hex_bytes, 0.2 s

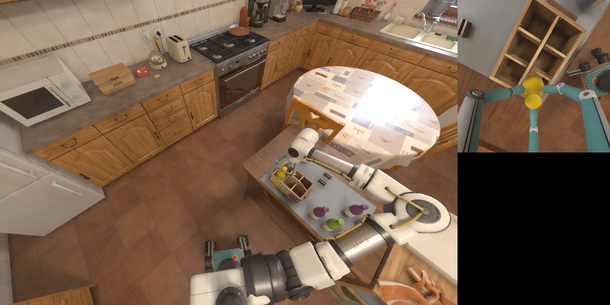R 325 812 403, -2 100 -1, -75 -2 -67, 37, tips 0 -25 199, 21 12 199, -22 12 199. Base. Camera 981, 0 84 54, 100 0 0

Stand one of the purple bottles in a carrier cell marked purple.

84080E674800800800C99800800800800800800800800800800800800
